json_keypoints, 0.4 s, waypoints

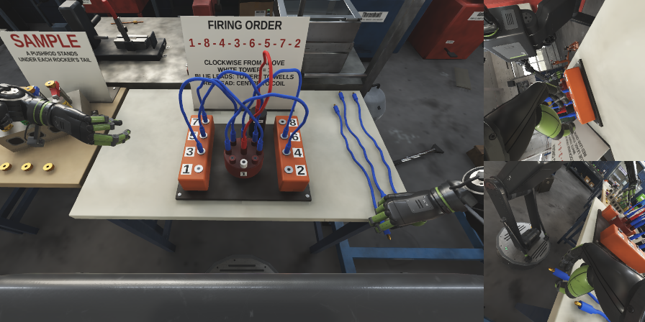R 238 -391 869, -4 -1 -100, -5 100 0, 26, tips 15 26 125, 24 67 125, 6 68 125, -10 40 66, -22 39 60. L 472 340 1001, 55 -67 -50, 77 64 0, 40, tips 15 -19 125, 24 -74 125, 6 -74 126, -10 -40 66, -22 -40 59. Base. Head 0 57. Camera 91 0 1428, 54 0 -84, 0 -100 0
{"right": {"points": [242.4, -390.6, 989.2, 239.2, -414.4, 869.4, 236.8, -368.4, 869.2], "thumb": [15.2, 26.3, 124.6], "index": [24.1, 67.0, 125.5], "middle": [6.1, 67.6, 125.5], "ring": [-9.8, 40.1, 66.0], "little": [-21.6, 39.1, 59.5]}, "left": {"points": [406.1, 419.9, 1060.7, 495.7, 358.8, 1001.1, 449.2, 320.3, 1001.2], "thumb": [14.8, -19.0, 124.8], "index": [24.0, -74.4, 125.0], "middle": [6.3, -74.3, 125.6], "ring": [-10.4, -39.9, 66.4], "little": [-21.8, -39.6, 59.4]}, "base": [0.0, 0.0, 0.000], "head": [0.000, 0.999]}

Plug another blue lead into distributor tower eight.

{"right": {"points": [243.3, -392.4, 989.3, 239.2, -408.6, 869.5, 237.1, -377.8, 869.3], "thumb": [15.3, 34.6, 124.6], "index": [24.1, 58.9, 125.5], "middle": [6.1, 59.5, 125.4], "ring": [-9.9, 40.2, 65.9], "little": [-21.0, 38.9, 58.3]}, "left": {"points": [406.1, 420.1, 1061.1, 495.5, 359.3, 1000.8, 448.7, 320.3, 1001.5], "thumb": [14.7, -19.2, 124.8], "index": [24.0, -74.7, 125.3], "middle": [6.3, -74.5, 125.6], "ring": [-9.5, -39.8, 66.4], "little": [-21.6, -39.5, 59.5]}, "base": [-0.6, 0.1, 0.000]}
